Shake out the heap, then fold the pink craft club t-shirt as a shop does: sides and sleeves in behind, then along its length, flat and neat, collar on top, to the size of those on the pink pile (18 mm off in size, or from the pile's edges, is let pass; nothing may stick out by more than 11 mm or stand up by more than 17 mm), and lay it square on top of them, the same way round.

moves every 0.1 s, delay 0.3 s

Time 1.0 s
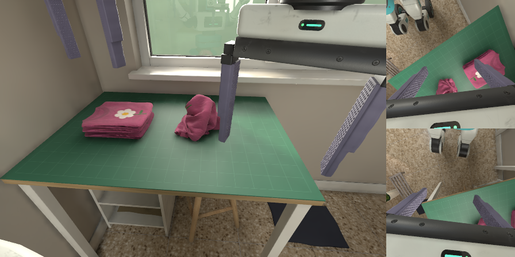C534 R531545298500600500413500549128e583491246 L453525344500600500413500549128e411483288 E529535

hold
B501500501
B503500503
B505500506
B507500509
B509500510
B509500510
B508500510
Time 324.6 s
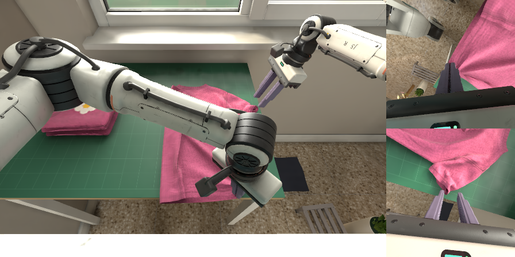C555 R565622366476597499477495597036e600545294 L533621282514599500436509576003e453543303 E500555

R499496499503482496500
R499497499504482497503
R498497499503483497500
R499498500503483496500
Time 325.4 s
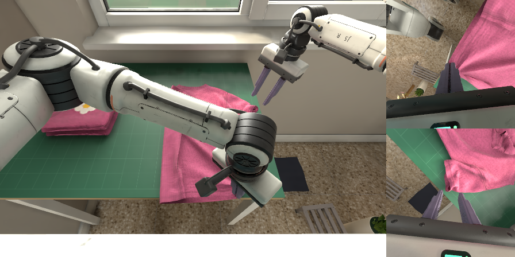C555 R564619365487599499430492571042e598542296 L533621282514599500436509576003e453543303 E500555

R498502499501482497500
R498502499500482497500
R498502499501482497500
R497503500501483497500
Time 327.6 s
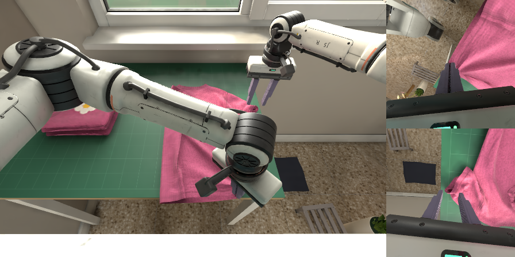C555 R561623363500600500401500510042e595543297 L533621282514599500436509576003e453543303 E500555

R500510499
R500511500
R500511500
R500510500
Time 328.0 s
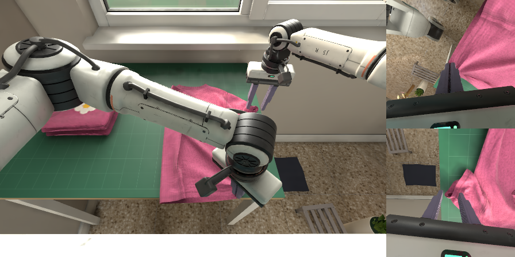C555 R562627362500600500401500514042e596545297 L533621282514599500436509576003e453543303 E500555

R500508501
R500506500
hold
R500501500500500500503
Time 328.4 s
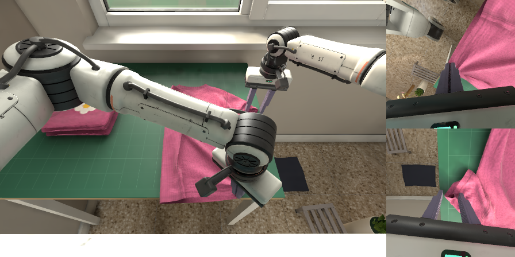C555 R562632362500600500401500514042e594547297 L533621282514599500436509576003e453543303 E500555

R500502500500500500503
R500501500500500500503
R500501500500500500503
hold
hold
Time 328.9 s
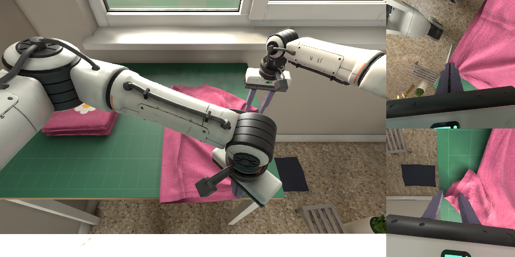C555 R562632362500600500401500514044e595547297 L533621282514599500436509576003e453543303 E500555

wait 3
R499501500500500500496
R498501500500500500489
R498501500
R498501500500500499490
R497501500500500500490
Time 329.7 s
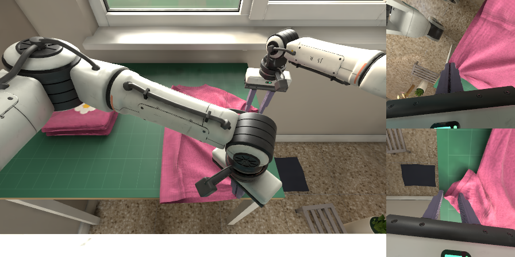C555 R561632362500600500401500514034e595547297 L533621282514599500436509576003e453543303 E500555

R497501500500500500492
R496502501
R497501501500500500493
R496501500
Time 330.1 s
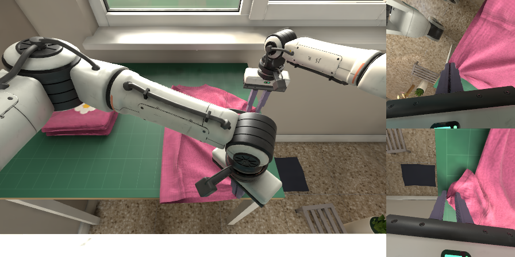C555 R561632362500600500401500514023e594547297 L533621282514599500436509576003e453543303 E500555

R497502500500500500497
R496501500
R496501501
hold
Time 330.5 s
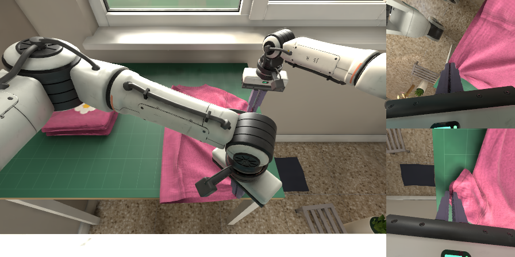C555 R559632362500600500401500514004e593547297 L533621282514599500436509576003e453543303 E500555

R497501500
hold
hold
hold
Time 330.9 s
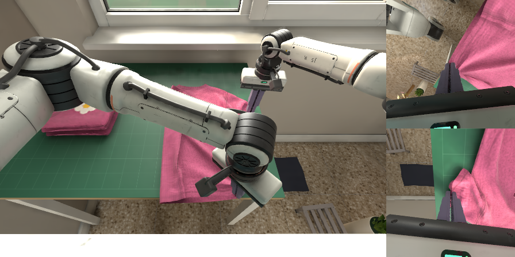C555 R558632362500600500401500514004e592547298 L533621282514599500436509576003e453543303 E500555

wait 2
R497499501
R495495501
R494491501
R495488501
R495487501
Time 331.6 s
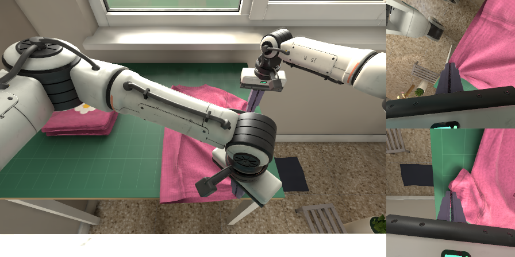C555 R558632362500600500401500514004e592547298 L533621282514599500436509576003e453543303 E500555

R494488501
R495490500
R497492500
hold
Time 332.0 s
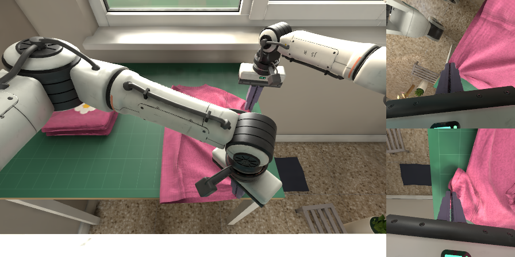C555 R555627363500600500401500514004e591545298 L533621282514599500436509576003e453543303 E500555

hold
hold
hold
R499499500
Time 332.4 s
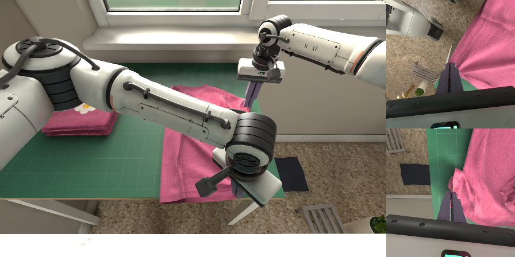C555 R554624363500600500401500514004e591544298 L533621282514599500436509576003e453543303 E500555

R497497500 L499499500
R496495501
R495494501 L498499500
R493493500501499500500 L497499500
R491492500 L497499500
R490490500501499499500 L496499500
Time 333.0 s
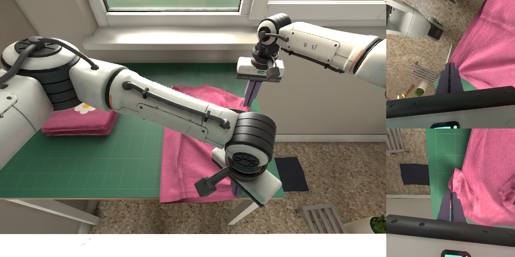C555 R553623363500600500401500514004e590543299 L533621282514599500436509577003e452543303 E500555

R489489501501499500500 L495499500
R487488501502499500500 L494499500
R486488501502499500500 L494499500
R485488501 L493499500
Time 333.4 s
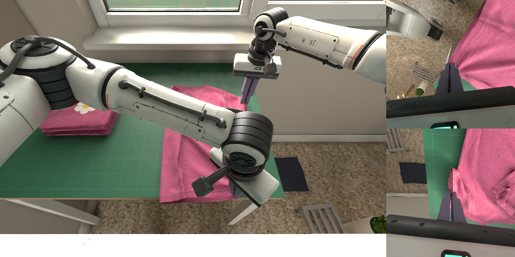C555 R549619363500600502401500512004e589541300 L531620282514599500436509576003e450542304 E500555

R485488501501499500500 L493500500
R485488501502498500500 L494501500
R485488501502498499500 L494502500
R484488501502498499500e489490504 L494502500
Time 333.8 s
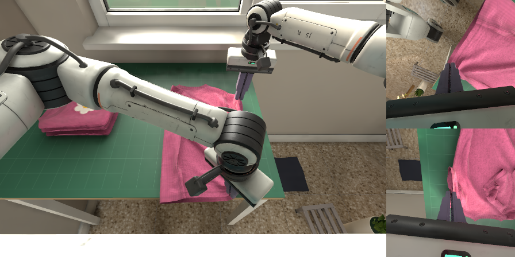C555 R543614364500600504401500511004e586538301 L528620282514599500436509576003e447542304 E500555

R483488501502498499500 L494503500
R483489501502498499500 L494504500
R483492500502498499500 L494504500
R484495501502498499500 L494503500
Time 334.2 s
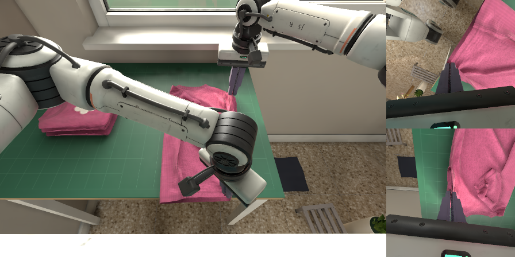C555 R537609364501600507400500509004e584536302 L526621282514599500436509576003e446542304 E500555

R484499501502498499500 L494504500
R485504501503498498500 L494504500
R485508500503498498500 L495504500
R485512499503498498500 L495504500
